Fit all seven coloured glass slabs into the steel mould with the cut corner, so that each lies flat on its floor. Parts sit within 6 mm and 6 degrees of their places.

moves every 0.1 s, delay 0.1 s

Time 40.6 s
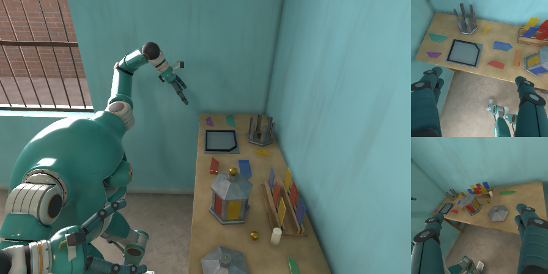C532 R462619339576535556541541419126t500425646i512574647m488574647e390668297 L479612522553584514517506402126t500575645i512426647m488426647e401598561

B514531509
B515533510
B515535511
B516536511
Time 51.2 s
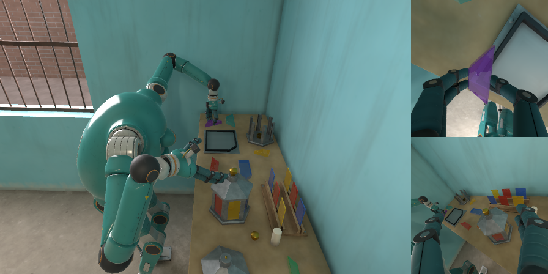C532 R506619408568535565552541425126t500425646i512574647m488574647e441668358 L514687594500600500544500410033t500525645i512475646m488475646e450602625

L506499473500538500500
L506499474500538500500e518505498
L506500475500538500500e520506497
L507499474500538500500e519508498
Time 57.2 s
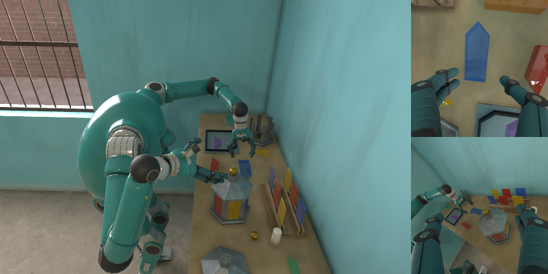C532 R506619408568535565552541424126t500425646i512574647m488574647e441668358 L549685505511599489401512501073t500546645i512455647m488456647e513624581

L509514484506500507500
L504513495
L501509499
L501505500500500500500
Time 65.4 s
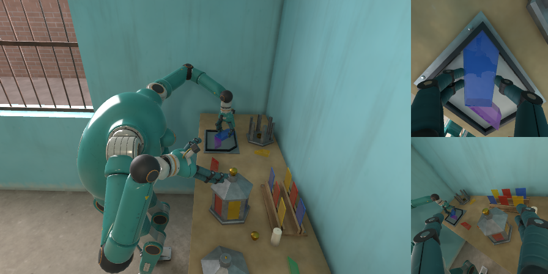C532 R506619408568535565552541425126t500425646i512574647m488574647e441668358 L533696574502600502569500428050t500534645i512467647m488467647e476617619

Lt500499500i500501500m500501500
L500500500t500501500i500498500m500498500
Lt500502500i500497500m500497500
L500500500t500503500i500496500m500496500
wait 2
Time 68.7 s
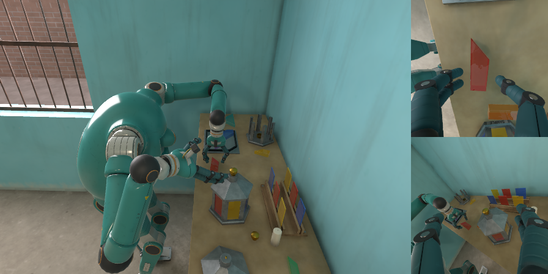C532 R506619408568535565552541425126t500425646i512574647m488574647e441668358 L516690500500600500599500487058t500538645i512463647m488463647e515625575

hold
L499503500
L499507501
L499512501
L499515500t500497500i500503500m500503500
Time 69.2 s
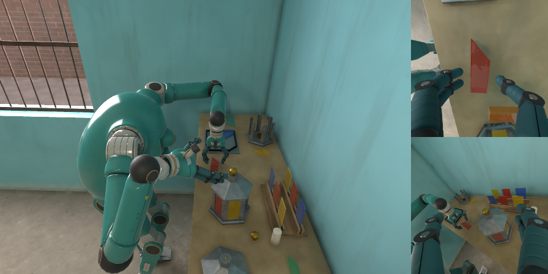C532 R506619408568535565552541425126t500425646i512574647m488574647e441668358 L516692500500600500599500487058t500538645i512463647m488463647e515626576

L499514500t500495500i500504500m500504500
L500509500t500498500i500503500m500503500
L500504500t500493499i500505499m500505499
Lt500501500i500501500m500501500
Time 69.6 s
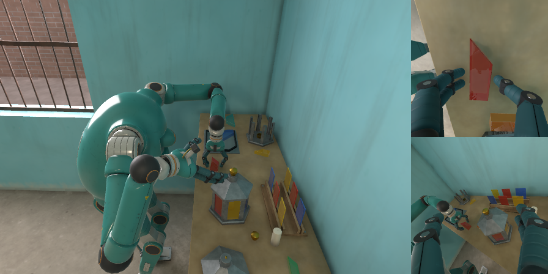C532 R506619408568535565552541425126t500425646i512574647m488574647e441668358 L515697500500600500599500487051t500534645i512466647m488466647e515629575

hold
Lt500497500i500504500m500503500
Li500505500m500505500
Lt500495500i500505500
Lt500495500i500505500m500505500
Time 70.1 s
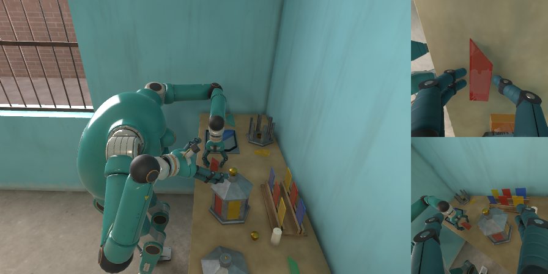C532 R506619408568535565552541425126t500425646i512574647m488574647e441668358 L515697500500600500599500487046t500532645i512469646m488469646e515630575

Lt500496500i500505500m500505500
Lt500501500i500505500m500505500
Li500500501m500501500
Lt500492498i500504499m500504499
Lt500483495i500509497m500509497
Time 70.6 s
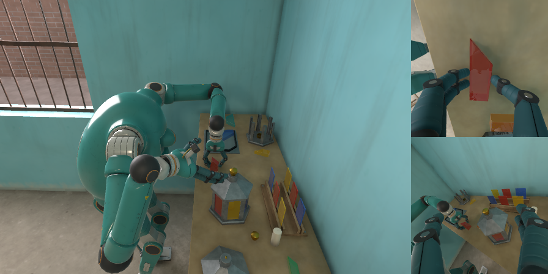C532 R506619408568535565552541425126t500425646i512574647m488574647e441668358 L515697500500600500599500487038t500529645i512475647m488475647e515630575

Lt500479493i500515495m500514495
Lm500515495
Lt500481494i500515495
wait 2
L500497500
L500492500
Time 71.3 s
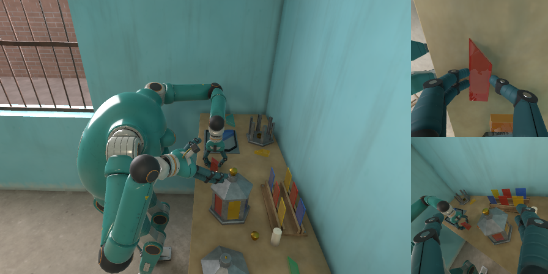C532 R506619408568535565552541425126t500425646i512574647m488574647e441668358 L515697500500600500599500487033t500526645i512476646m488476646e515630576

L500482501500501500500
L500475505500503500500
L501475518499509499500
L500481533499516500500
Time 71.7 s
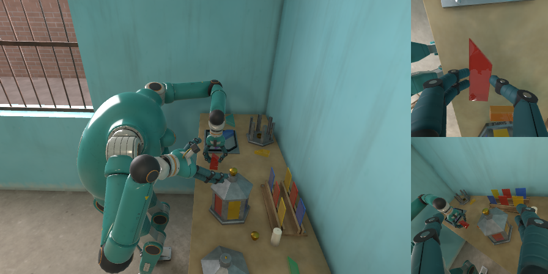C532 R506619408568535565552541425126t500425646i512574647m488574647e441668358 L516689502500600500599500483033t500526645i512476646m488476646e515626577

L500489545500522500500e476486541
L501495551500526499500e470488544
L500498553500528500500e465490544
L500500554501528500500e462492541
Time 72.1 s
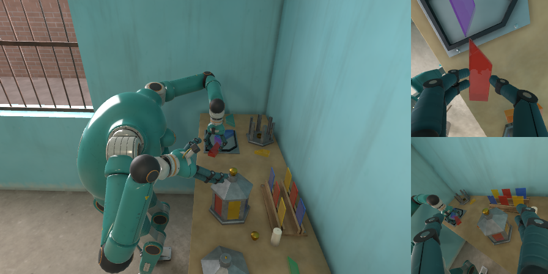C532 R506619408568535565552541425126t500425646i512574647m488574647e441668358 L517685522500600499587500451033t500526645i512476646m488476646e505620594

L501499554500528499500e458489537
L500499554500528500500e457488532
L500499554501528500500e456488529
L501499553501528500500e457488524
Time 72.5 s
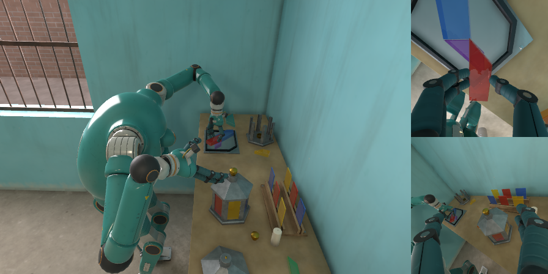C532 R506619408568535565552541425126t500425646i512574647m488574647e441668358 L518685546500600499559500420033t500526645i512476646m488476646e488616612

L501499553500528500500e458487519
L501499553500527499500e460486514
L500501553501527499500
L501501549501526500500
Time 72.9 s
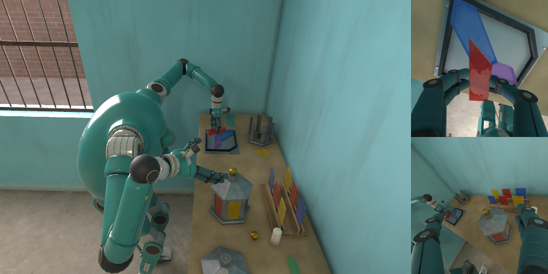C532 R506619408568535565552541425126t500425646i512574647m488574647e441668358 L519685570500600499522500403033t500526645i512476646m488476646e469610621

L501503535500519500500
L500506520500511500500
L500506508501505500500
L501504502
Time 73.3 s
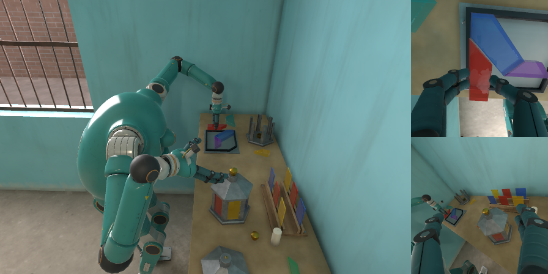C532 R506619408568535565552541425126t500425646i512574647m488574647e441668358 L520687583499600499499499400033t500526645i512476646m488476646e460607624

hold
L500500500
hold
L500500500
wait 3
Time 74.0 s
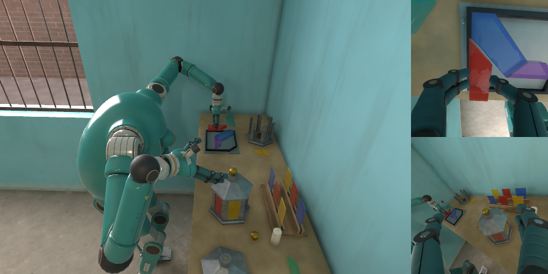C532 R506619408568535565552541425126t500425646i512574647m488574647e441668358 L520688583499600500498500400033t500526645i512476646m488476646e461608624

L500500500499501500500
L501501500500501501500
L501502500
L501502499
L500503500
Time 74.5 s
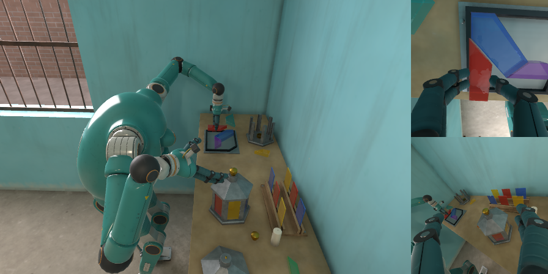C532 R506619408568535565552541425126t500425646i512574647m488574647e441668358 L520689583499600500497500400033t500526645i512476646m488476646e461608624

L500504500
L500504500
L500504500
L500504500
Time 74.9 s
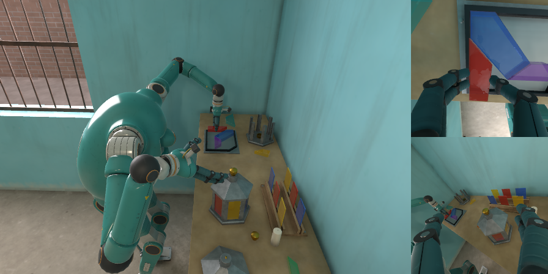C532 R506619408568535565552541425126t500425646i512574647m488574647e441668358 L521691583499600500497500400033t500526645i512476646m488476646e462609624

L500504500
L500504500
L500505500
L500505500
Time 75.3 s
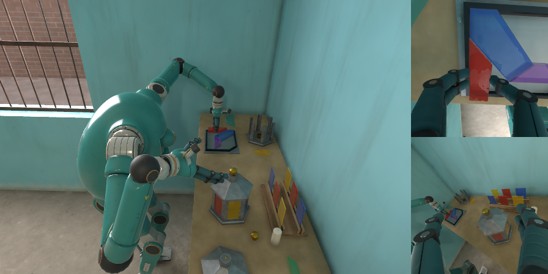C532 R506619408568535565552541425126t500425646i512574647m488574647e441668358 L520693583499600500497500400033t500526645i512476646m488476646e462609624

L500504500
L500504500
L500504500
L500504500t500490497i500508498m500508498
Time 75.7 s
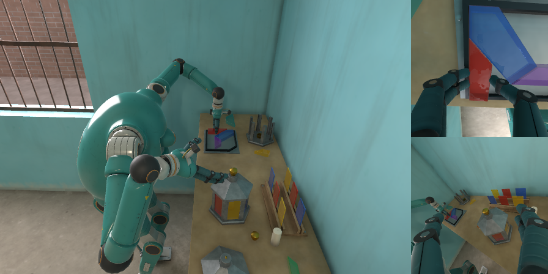C532 R506619408568535565552541425126t500425646i512574647m488574647e441668358 L521695583499600500497500400033t500526645i512476646m488476646e463610624

Lt500499500i500501500m500501500
Lt500501500i500498500m500498500
Lt500502500i500497500m500497500
Lt500502499i500496500m500497500
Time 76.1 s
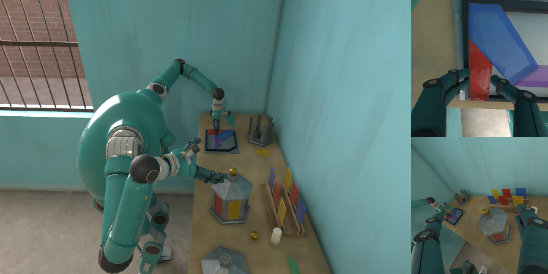C532 R506619408568535565552541425126t500425646i512574647m488574647e441668358 L520696583499600500497500400036t500528646i512475646m488475646e463611624

hold
Lt500501500m500498500
hold
hold
Lt500499500i500498501
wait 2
L500497500
L500493500t500504500i500493500m500496500
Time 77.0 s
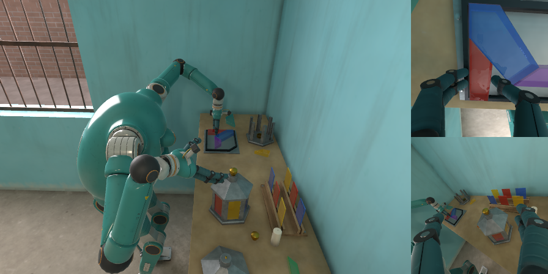C532 R506619408568535565552541425126t500425646i512574647m488574647e441668358 L521696583499600500497500400041t500530645i512472646m488472646e463611624

L500483498499499500500t500513500i500486500m500487500
L500475493498498499500t500521501i500480500m500479501
L503476479497492496500t500526500i500476500m500474500
L505483463495486494500t500527500i500475500m500475500
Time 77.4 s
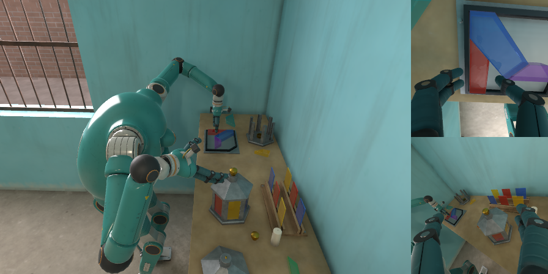C532 R506619408568535565552541425126t500425646i512574647m488574647e441668358 L521689582499600499499499400064t500541646i512459647m488460647e462608624

L508490451492482493500t500524500i500475500m500475500
L509496445491480493500e521506495
L510499441490478495500i500491499m500490499e530508491
L510500441489478498500t500504499
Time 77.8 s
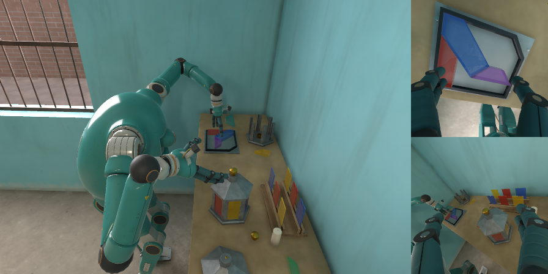C532 R506619408568535565552541425126t500425646i512574647m488574647e441668358 L523684562511599490523488404126t500572646i512429647m488429647e467610622

L510500441489478501500
L510499441490478502500
L510500440491478504500
L511501440492478506500
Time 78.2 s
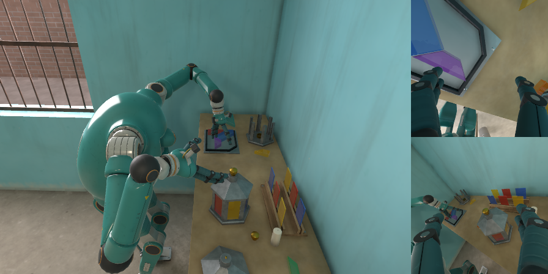C532 R506619408568535565552541425126t500425646i512574647m488574647e441668358 L526684535516597479553474419126t500575645i512426647m488426646e484616614

L511500440493478507500e546513460
L511500440495478508500e544510454
L511500439498478509500e542509447
L510500439500478509500e539507439
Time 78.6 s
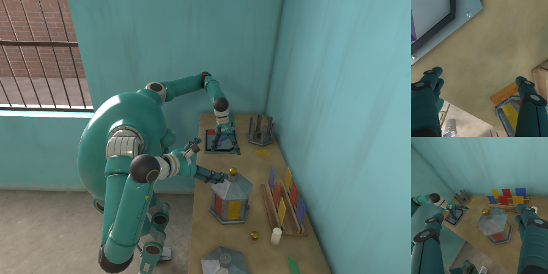C532 R506619408568535565552541424126t500425646i512574647m488574647e441668358 L530684508513596476579475444126t500576645i512426647m488426646e504623596

L510500439504478510500e534503432
L510501440507479510500
L510502442510480509500
L508506447511481508500
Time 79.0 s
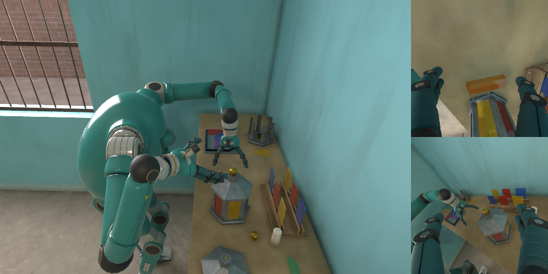C532 R506619408568535565552540424126t500425646i512574647m488574647e441668358 L533684482506599485595490472126t500576645i512426647m488426646e518624565

L505510464508487505500
L503512483505494502500
L502510495
L501507499
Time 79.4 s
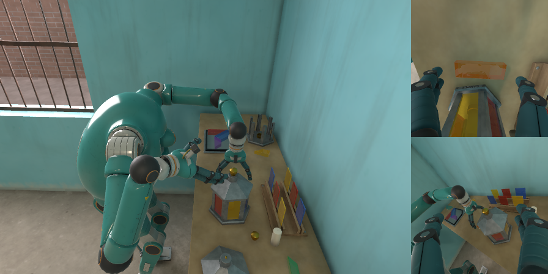C532 R506619408568535565552541425126t500425646i512574647m488574647e441668358 L535687466500600499600500490126t500576645i512426647m488426646e520625540

L500504500
L500502500
hold
hold
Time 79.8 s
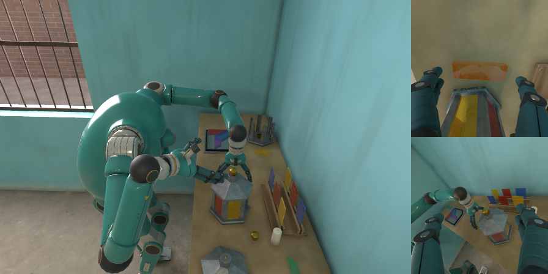C532 R506619408568535565552541425126t500425646i512574647m488574647e441668358 L535690465500600500600500491126t500576645i512426647m488426646e520626540

hold
L500503500
L500507500500501501500
L500512500
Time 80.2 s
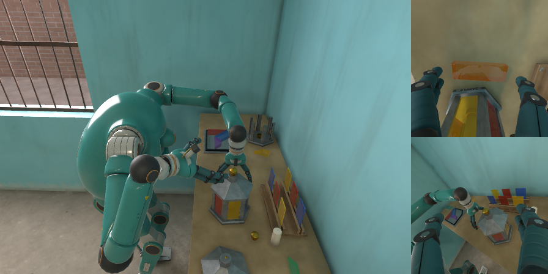C532 R506619408568535565552541425126t500425646i512574647m488574647e441668358 L535691466500600500600500491126t500576645i512426647m488426646e520626540

L500515500t500499500
L500513500
L500509500
L500504500
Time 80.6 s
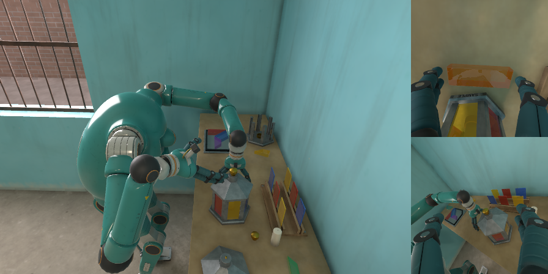C532 R506619408568535565552541425126t500425646i512574647m488574647e441668358 L535696466500600500600500490126t500575645i512426647m488426646e520630539

hold
Lt500495500i500504500m500505500
Lt500494500i500505500
Lt500495500i500505500m500505500
Lt500496500i500504500m500505500
Lt500497500i500504500m500505500
Lt500497500i500504500m500505500
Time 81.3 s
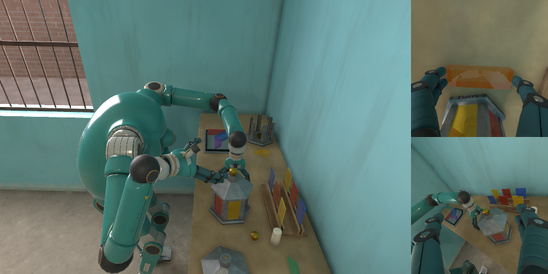C532 R506619408568535565552541425126t500425646i512574647m488574647e441668358 L535697466500600500599500490116t500567645i512434647m488434646e520630539

Lt500501500i500499500m500501500
L500500500t500493503i500505502m500506502
Lt500484504i500511503m500512503
Lt500477504i500517503m500517503
hold
Lt500478502i500516502m500517502
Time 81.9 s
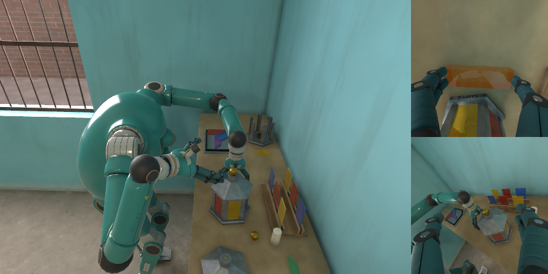C532 R506619408568535565552541425126t500425646i512574647m488574647e441668358 L535697466500600500599500490113t500566646i512436648m488435647e520630539

hold
Lm500518502
hold
L500500500
L500497500
L500493500
L499482502500501500500
L498473506500504500500
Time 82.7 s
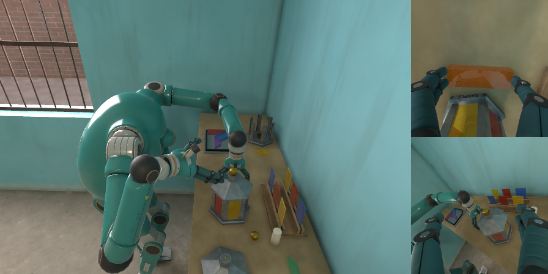C532 R506619408568535565552541425126t500425646i512574647m488574647e441668358 L535696466500600500599500490113t500566646i512436647m488436647e520630540

L494474521500510500500
L489481536500517500500
L485489548500523500500
L483496553500527499500
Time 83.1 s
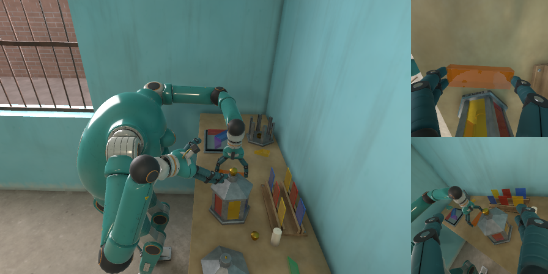C532 R506619408568535565552541425126t500425646i512574647m488574647e441668358 L533686474500600500597500475113t500566646i512436647m488436647e520624549

L482499555500528499500
L482499556500527500500
L482500556501527500500e479493553
L482500556501528500500e474492551
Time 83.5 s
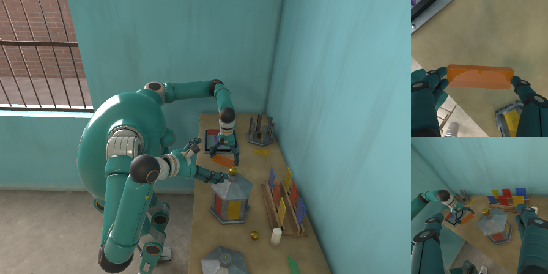C532 R506619408568534565552541425126t500425646i512574647m488574647e441668358 L526685499500600499579499438113t500566646i512436647m488436647e516623574

L482500556501528500500e469493551
L483499556501527500500e464492549
L483500555501527500500e459491547
L483499555500528500500e453488543
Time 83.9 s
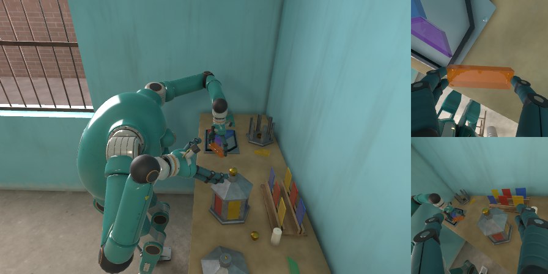C532 R506619408568535565552541425126t500425646i512574647m488574647e441668358 L519685524500600500547500412113t500566646i512436647m488436647e503619598

L482501555501528500500e449487540
L483502551501526500500e451486531
L488505537501519500500
L494506521500511500500
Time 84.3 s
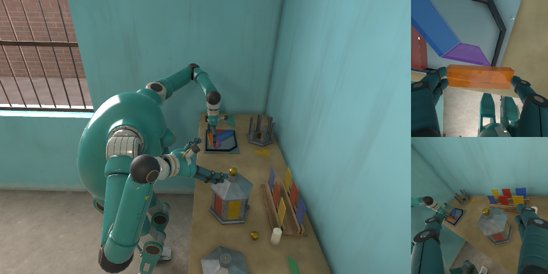C532 R506619408568535565552541425126t500425646i512574647m488574647e441668358 L513686548500600500507500400113t500566646i512436647m488436647e482614616

L498507509
L500504502
L500502500501500500500
hold
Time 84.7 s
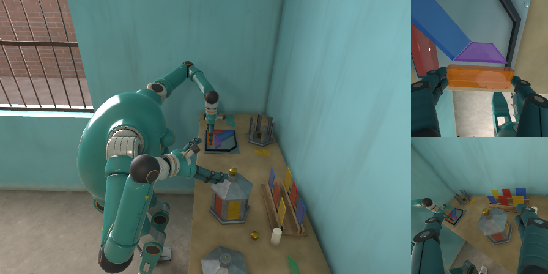C532 R506619408568535565552541425126t500425646i512574647m488574647e441668358 L511688554500600500498500400113t500566646i512436647m488436647e476613619

hold
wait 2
L501500499500500501500
L502501499501500502500
L502502499
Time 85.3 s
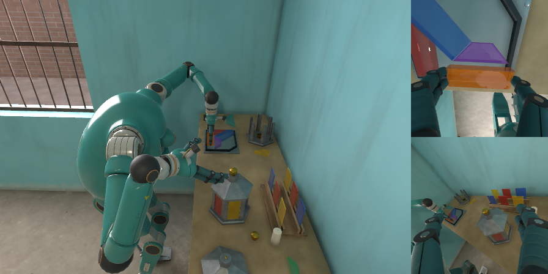C532 R506619408568535565552541425126t500425646i512574647m488574647e441668358 L511689554500600501498501400113t500566646i512436647m488436647e477614618

L502503499
L500504500
L500504500
L500504500500501500500
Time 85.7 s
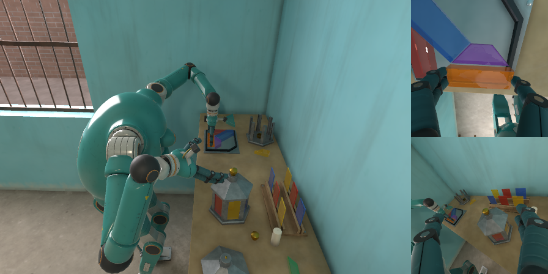C532 R506619408568535565552541425126t500425646i512574647m488574647e441668358 L512690553499600502497502400113t500566646i512436647m488436647e479615618

L500505500
L500505500
L500504500
L500504500
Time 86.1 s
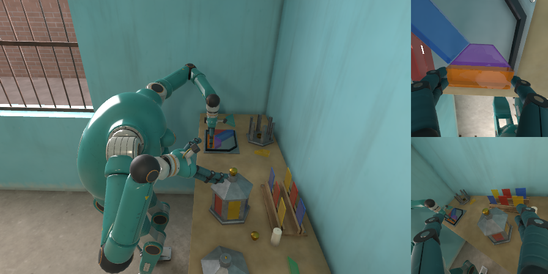C532 R506619408568535565552541425126t500425646i512574647m488574647e441668358 L512693553499600502497502400113t500566646i512436647m488436647e479616618

L500504500
L500504500
L500504500
L500504500t500490502i500508502m500509502
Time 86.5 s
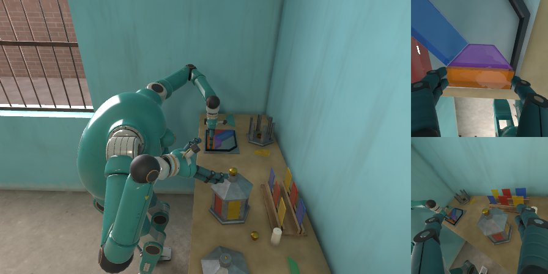C532 R506619408568535565552541425126t500425646i512574647m488574647e441668358 L512695553499600502497502400113t500566646i512436647m488436647e480617617

Lt500501500i500500501m500500501
Lt500501500i500498500m500498500
Lt500502500i500498500m500498500
Lt500503500i500497500m500497500
hold
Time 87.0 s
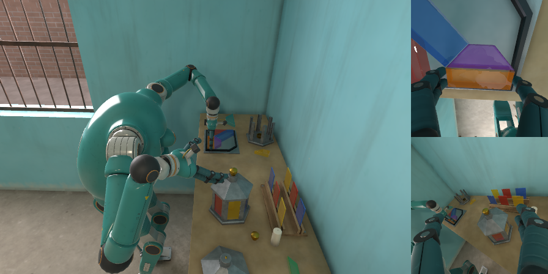C532 R506619408568535565552541425126t500425646i512574647m488574647e441668358 L512696553499600502497502400120t500569646i512432647m488432647e480617617

Li500500501
Li500501500
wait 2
L500497500
L500492500t500495500i500502499m500504500
L500482502500499499500t500488500i500510499m500511500
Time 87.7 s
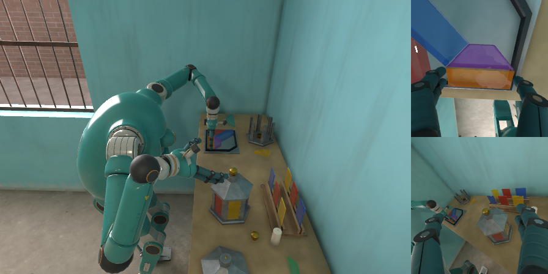C532 R506619408568535565552541425126t500425646i512574647m488574647e441668358 L512695553499600502497501400122t500571646i512432647m488431647e480617617

L502474506500496498500t500488500i500510500m500511500
L506476518499489494500t500491500i500511500m500511500
L511483530497481489500t500495500i500511500m500511500
L514490541496475487500t500496500i500511500m500511500
